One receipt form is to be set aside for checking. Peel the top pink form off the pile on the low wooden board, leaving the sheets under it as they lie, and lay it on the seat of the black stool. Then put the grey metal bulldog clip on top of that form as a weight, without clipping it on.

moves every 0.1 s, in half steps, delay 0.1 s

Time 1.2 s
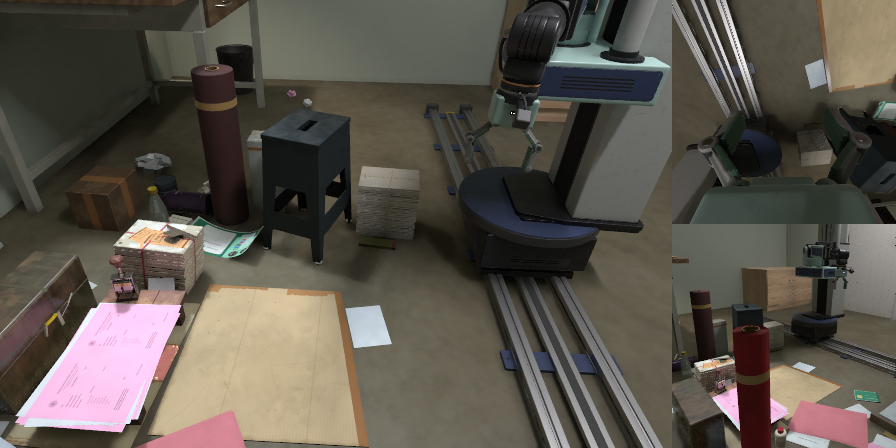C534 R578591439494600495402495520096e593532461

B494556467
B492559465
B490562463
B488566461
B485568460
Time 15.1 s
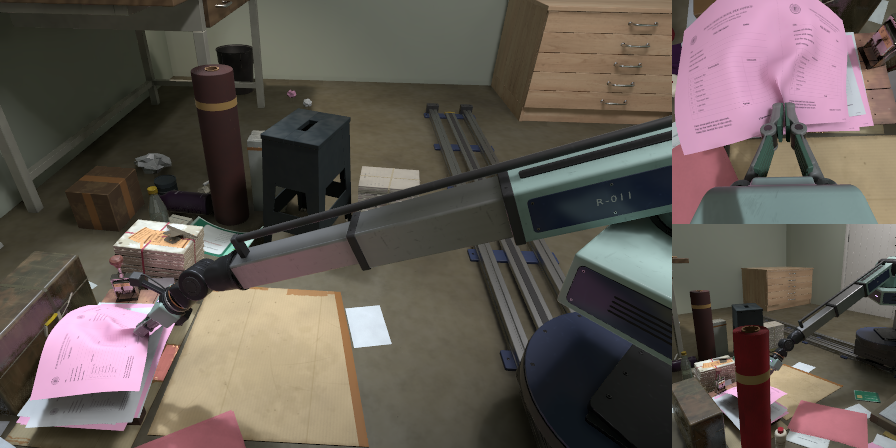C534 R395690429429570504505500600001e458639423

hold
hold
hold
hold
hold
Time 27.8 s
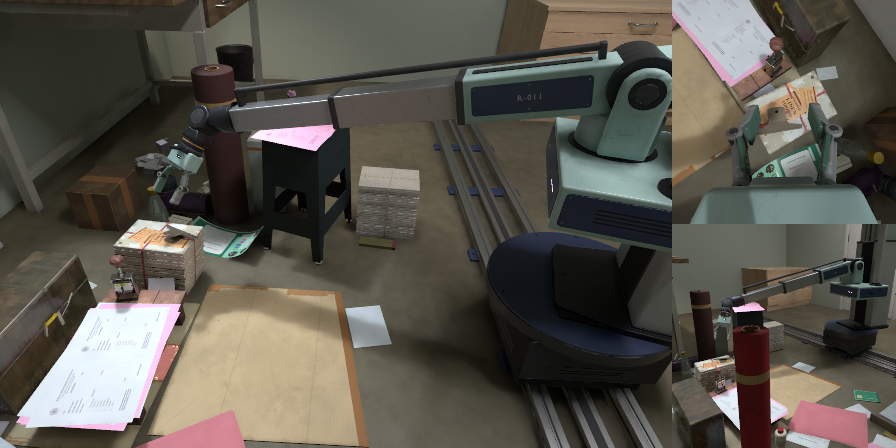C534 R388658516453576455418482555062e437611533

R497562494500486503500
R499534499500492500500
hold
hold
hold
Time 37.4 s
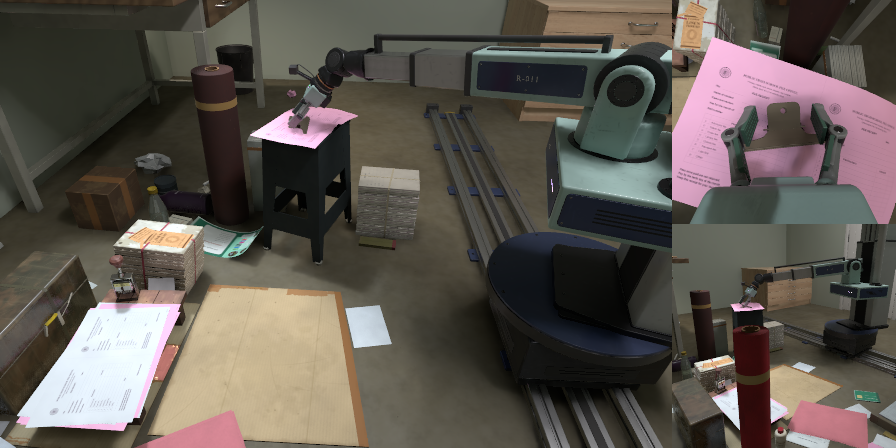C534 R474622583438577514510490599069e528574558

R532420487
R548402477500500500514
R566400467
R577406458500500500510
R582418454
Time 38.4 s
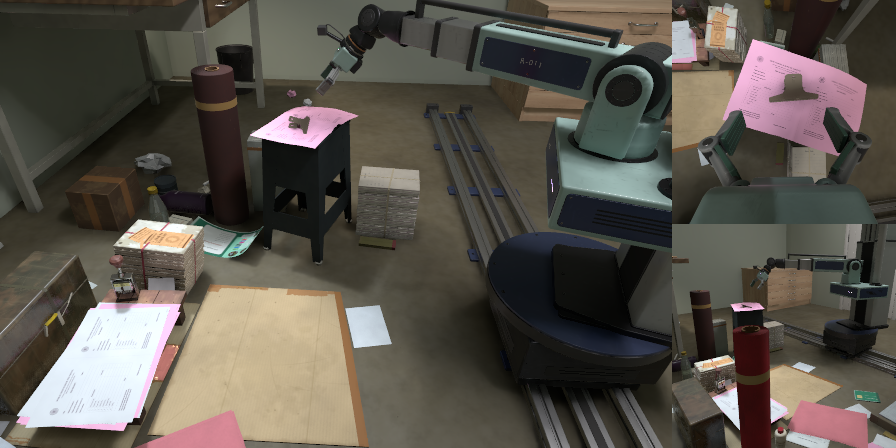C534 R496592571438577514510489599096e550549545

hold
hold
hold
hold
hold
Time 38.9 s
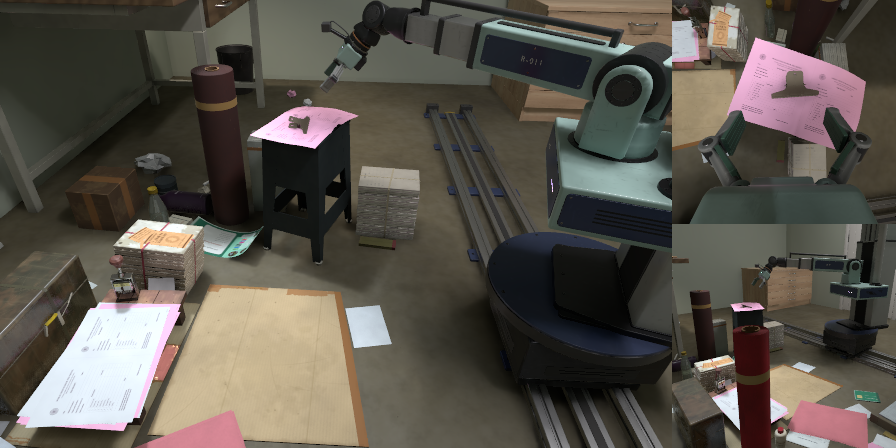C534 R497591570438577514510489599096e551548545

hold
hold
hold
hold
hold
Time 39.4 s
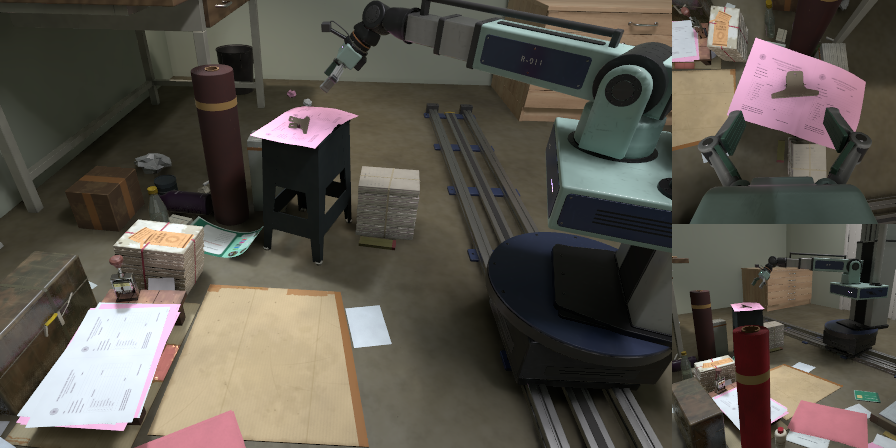C534 R497591570438577514510489599096e551548545

done
